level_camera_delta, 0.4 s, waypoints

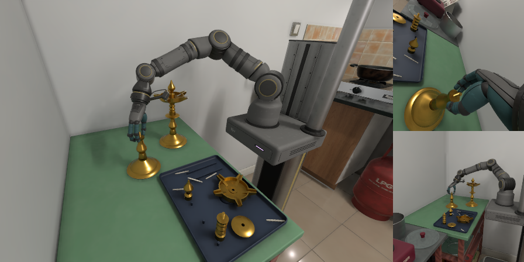R -187 322 541, -1 100 1, -22 1 -98, 31, tips 13 18 104, 18 61 105, 4 61 105. Base. Camera 467, 2 48 88, 100 -4 0

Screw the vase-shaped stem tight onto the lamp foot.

R501501501500496500495t500503500i500496500m500496500 B500500500
